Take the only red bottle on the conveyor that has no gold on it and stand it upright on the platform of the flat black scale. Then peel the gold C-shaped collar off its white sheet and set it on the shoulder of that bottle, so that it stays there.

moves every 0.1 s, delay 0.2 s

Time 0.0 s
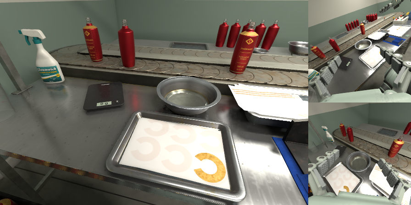C535 R568499337454539579588527538116e637538249 L433499289568530567570503429116e371553209

hold
L502502507500499500500
L504506517499497500500
L507510529498495501500
L510514540498493501500
L511516547498492501500
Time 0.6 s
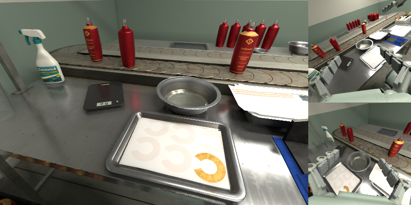C535 R568499337454539579589527538116e637538249 L435501297565531570573502431116e370550210

L511517549497492501500e490474516
L511517550497491501500
L512517550498491501500
L512517550498491501500
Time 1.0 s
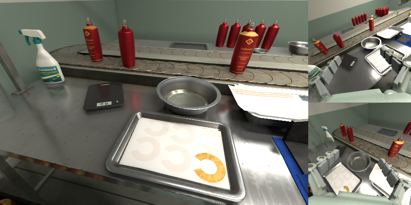C535 R568499337454539579589527538116e637539249 L439508315557535574579500439116e367541214

L512517549498491501500e492476542
L512517549498491501500e494485553
L511516550498491500500e498494561
L511516551498491500500
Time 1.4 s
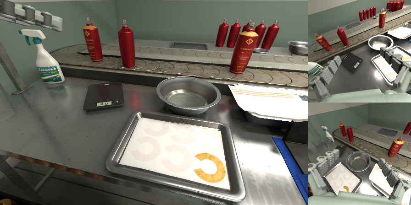C535 R568499337454539580589527538116e637538249 L444515337547539579586500449116e363528229

L511517550498491501500
L512517550498491501500
L511516550498491501500
L511516551498491501500
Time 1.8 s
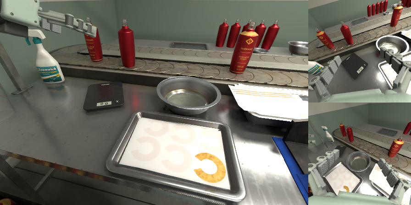C535 R568499337454539580589527538116e637538249 L448523359536543583592499460116e363529257

L511516550498491501500
L512517550497491501500
L512517550497490501500e530513545
L511517550498490501500
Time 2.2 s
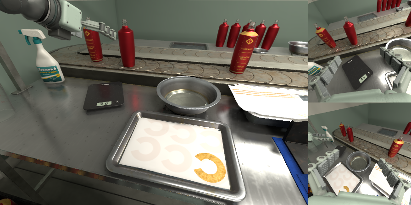C535 R568499337454539580589527538116e637538249 L453530381525547585596499472116e372537284

L511516550498491501500
L511516550498492501500
L511517550498492501500
L509518547499493501500
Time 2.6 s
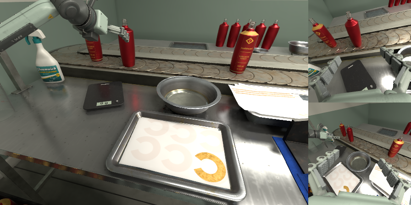C535 R568498337454539579589527538116e637538250 L458538406512552585599499486116e390543307

L507519542500496501500
L503516534500498500500
L502513525
L500507515
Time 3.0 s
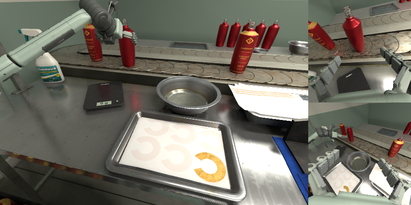C535 R568499337454539579589527538116e637538249 L461545423506554584600500493116e401545315

hold
L499500501
hold
hold
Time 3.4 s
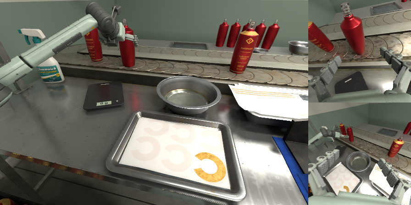C535 R568499337454539579588527538116e637538249 L461548428506553584600500493116e405546317

L500501506
L499503515
L499507525500499500500
L499509533
L499509535
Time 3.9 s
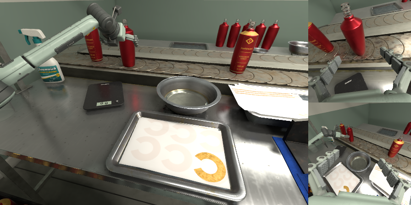C535 R568499337454539579588527538116e637538250 L461549431506553584600500493116e407546318

L499507533
L500505529501499500500
L501504524
L501503520
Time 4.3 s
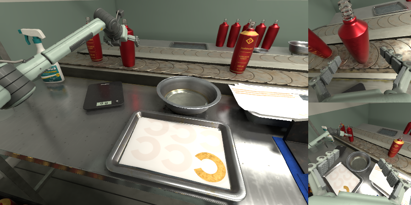C535 R568499337454539579589527538116e637538249 L460552446505554584600500494116e417545323

L500501518
L501500513
hold
hold
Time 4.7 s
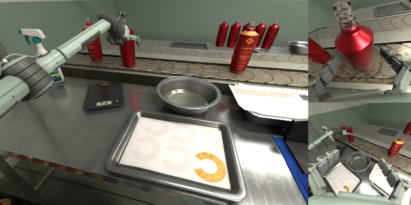C535 R568499337454539579589527538116e637538249 L460554455504553584600500495116e427542327

L500500500501500500460
L500500500500500500460
L500500500500500500460
hold
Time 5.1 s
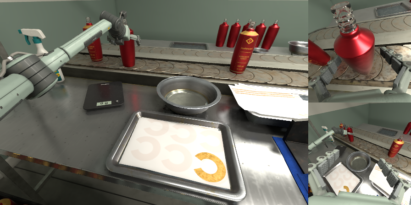C535 R568498337454539579588527538116e637538250 L461554457504553585600500495116e428541327

L500500500500500500460
L499501500500500500460
L500500500
hold
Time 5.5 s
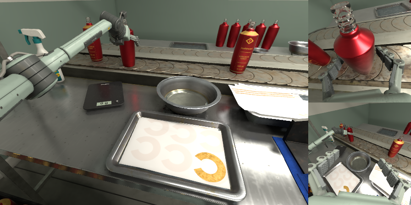C535 R568499337454539579588527538116e637538249 L461554457504553585600500495092e428541327

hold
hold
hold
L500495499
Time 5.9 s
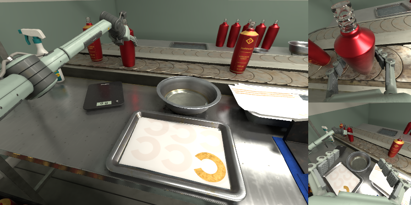C535 R568499337454539579588527538116e637538249 L460554457504553585600500495079e428541327

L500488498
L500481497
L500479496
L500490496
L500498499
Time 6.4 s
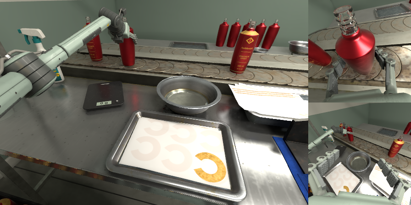C535 R568499337454539579588527538116e637538249 L461549456504553585600500495080e428540327

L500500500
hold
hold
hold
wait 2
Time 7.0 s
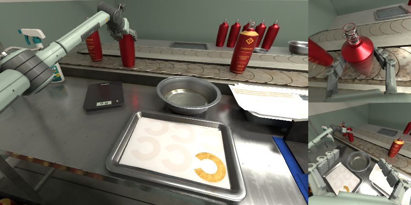C535 R568499337454539579588527538116e637538249 L460547455504553585600500495080e427539327

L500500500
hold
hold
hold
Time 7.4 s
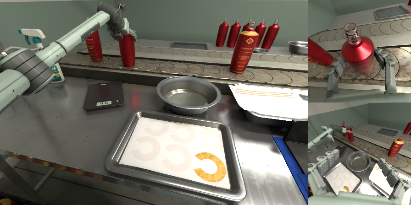C535 R568499337454539579588527538116e637538250 L460547455504553585600500495079e427539327

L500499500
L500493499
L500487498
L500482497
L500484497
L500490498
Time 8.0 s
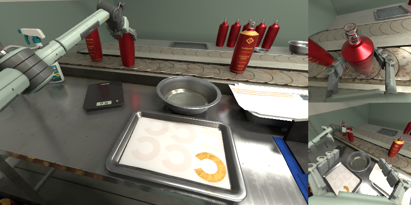C535 R568499337454540579588527538116e637538249 L460545455504553585600500495078e427537327

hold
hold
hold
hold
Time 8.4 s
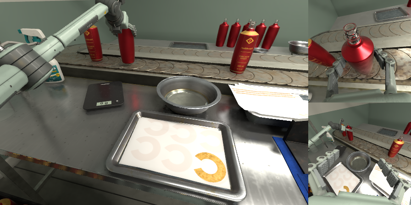C535 R568499337454539579588527538116e637538249 L460541454504553585600500495078e427536327

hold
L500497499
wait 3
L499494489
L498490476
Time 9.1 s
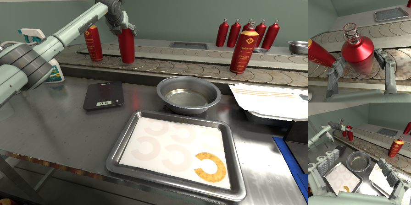C535 R568499337454539579588527538116e637538249 L460541454504553585600500495078e427536327

L494487463
L491488455500499500500
L486491450500498500500e457503481
L483494449500498500500
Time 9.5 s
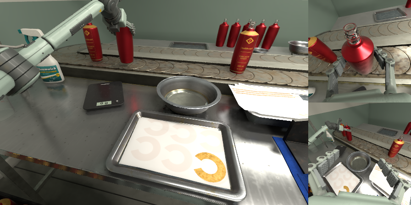C535 R568499337454539579588527538116e637538249 L459537442504553585600500495078e413539322

L480499449499498500500
L479504451499497500500
L476510454500496500500
L474515456500496500500
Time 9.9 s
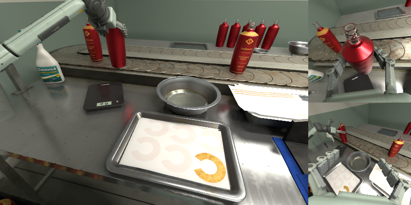C535 R568499337454539579588527538116e637538249 L453536423502553585600500498078e400540314

L475520462499497500500
L478524469499497500500
L485529483
L493530495
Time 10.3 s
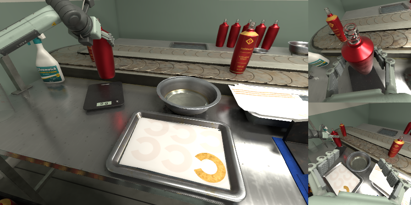C535 R568499337454539579588527538116e637538249 L442544402497553585600500503078e382543298

L498525501
L499517502
L499511501
L500509499
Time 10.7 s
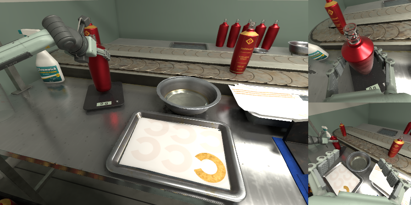C535 R568499337454539579588527538116e637538249 L439555400496553585600500505078e380545294

hold
L500500499
hold
hold
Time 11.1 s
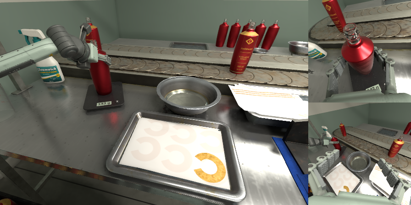C535 R568499337454539579588527538116e637538249 L439559400496553585600500505078e379546293

L500501500500499500538
hold
hold
hold
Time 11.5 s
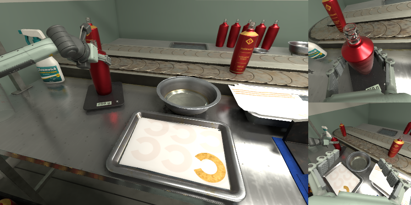C535 R568499337454539579588527538116e637538249 L439559400496553585600500505078e379547294

hold
hold
hold
hold
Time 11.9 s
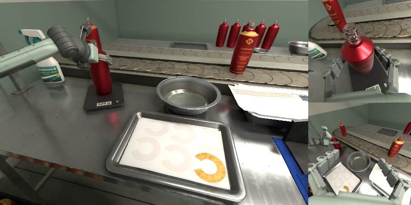C535 R568499337454539579588527538116e637538249 L439559400495553585600500506096e379547294

hold
hold
hold
hold
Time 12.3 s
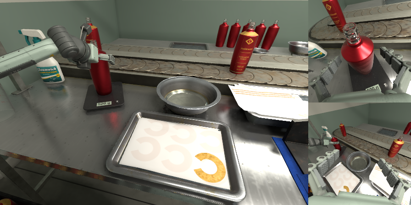C535 R568499337454539579588527538116e637538249 L439559400495553585600500506116e379547294

L500498494
L500494485499500500500
L501489474498500500500
L502485464498500500500e488486486
L502484458497501500500
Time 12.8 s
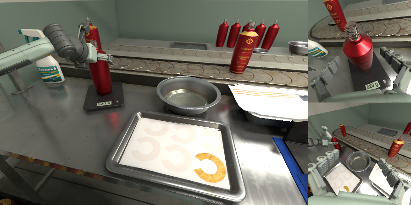C535 R568499337454539579588527538116e637538249 L439558396495554584600500506116e378546292

L504483456497501500500
L514486459497504501493
L529492464496509503500
L540496468496512504486
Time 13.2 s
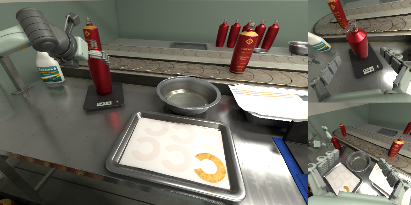C535 R568499337454539579588527538116e637538249 L441550378497556583600500504116e373540286

L545497470496513504500
L546497471496514504487
L545497471496514503500
L545498471496513502488e523499527
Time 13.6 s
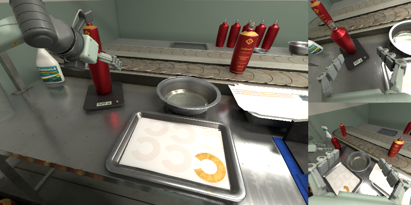C535 R568499337454539579588527538116e637538249 L459548364508561579599505486101e376540291

L545499470495513502500e525497528
R498506499500498499493 L544501469495513502489
R494515496500495498500 L543504469495513502500
R488527494501492496479 L542507468495513501490
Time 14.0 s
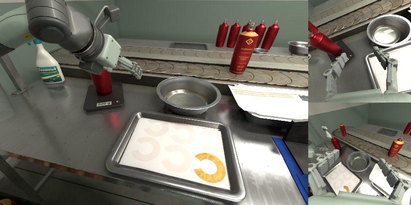C535 R568500337453540579588526539116e637539249 L481548349522567571593508464080e389541306

R484538492501489493500 L542509467495513501500
R480545490501486492464 L540513467495513501491
R480548490500485492500 L540516468495513501500
R479549490500484491470 L538518468495513501493e532506516
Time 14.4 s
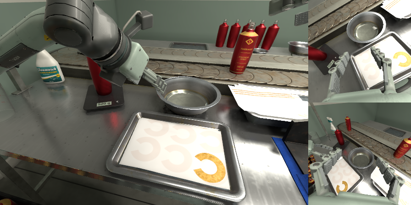C535 R562513334446542573584519551100e638543245 L497551337532571562585507448069e400541314

R479548491500484491500 L537520468496513501500e532507514
R480549491499485491477 L536521468496513501495e532509512
R481549492499485491500 L536523467496512501500
R483550494499485492473 L535524468496512502495
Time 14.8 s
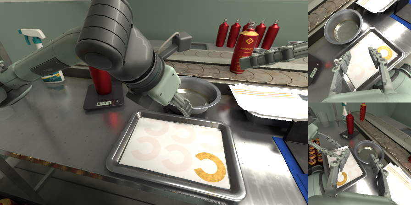C535 R552537329436551557570507571058e638552240 L516560322542576549572504431054e418544324

R484551495499486493500 L534526469496513502500
R486551496499487493478 L532526469496512501497
R488551496499487494500 L531525470497511501500
R490551497498488495482 L526521476498510501500
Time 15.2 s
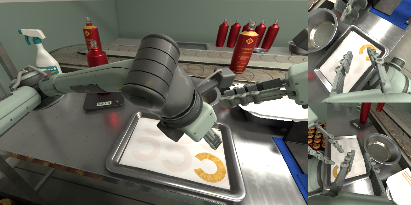C535 R546556327432558544555501583029e636558241 L530570309547580537560502420047e430549327

R492549498498490496500 L519515482498508501500
R494541499499492497488 L510509489
R496530499499494499500 L504504495499502500500
R498518500 L501501500499501500497
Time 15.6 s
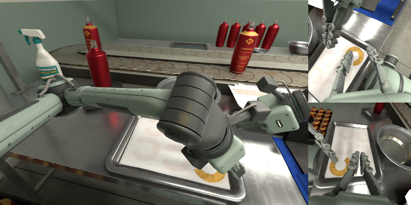C535 R541578326429564531540500592003e633566242 L540578300550582529549501413046e442555327

R499507500
R500501500500500499500
hold
hold
